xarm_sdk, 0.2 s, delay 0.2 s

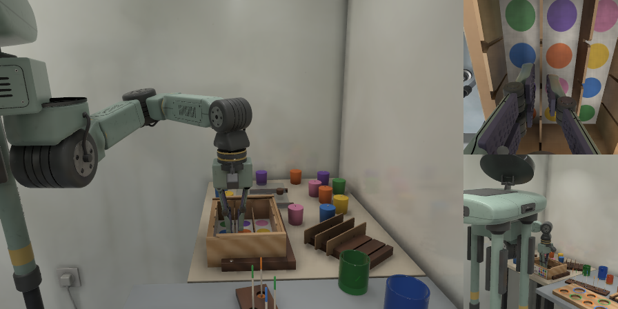R 559 -44 46, 0 0 -100, 92 -40 0, 13. Base. Camera 301 -653 386, 37 89 -26, 92 -40 -4
arm.set_servo_cartesian([559.0, -44.0, 46.4, 179.8, 0.1, 66.4])
arm.set_gripper_position(92)
base.move(0.0, 0.0, 0.0)

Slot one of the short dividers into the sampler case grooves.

arm.set_servo_cartesian([563.7, -46.5, 93.5, 179.7, 0.1, 65.6])
